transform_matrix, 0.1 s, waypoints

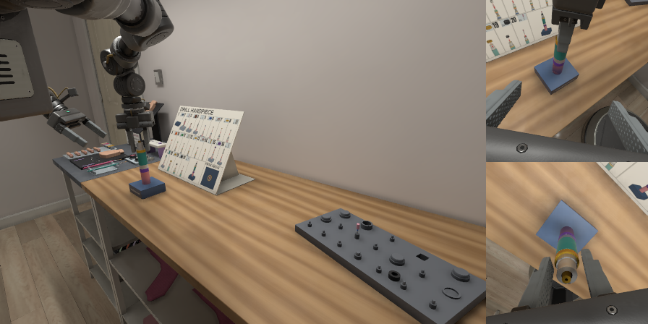R 590 -7 165, 0 0 -100, 30 -95 0, 36. L 542 130 211, 13 -72 -68, -98 -18 0, 110. Camera -221 -543 390, 93 21 -31, 20 -98 -5
right matrix: 0.953 0.304 0.004 0.590 0.304 -0.953 -0.002 -0.007 0.003 0.003 -1.000 0.165; gripper: 0.036
left matrix: 0.119 -0.984 0.134 0.542 -0.665 -0.180 -0.725 0.130 0.737 -0.003 -0.676 0.211; gripper: 0.110

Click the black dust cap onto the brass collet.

right matrix: 0.952 0.307 0.009 0.587 0.307 -0.952 0.006 -0.012 0.011 -0.003 -1.000 0.208
left matrix: 0.127 -0.982 0.140 0.542 -0.668 -0.189 -0.720 0.130 0.733 -0.002 -0.680 0.211
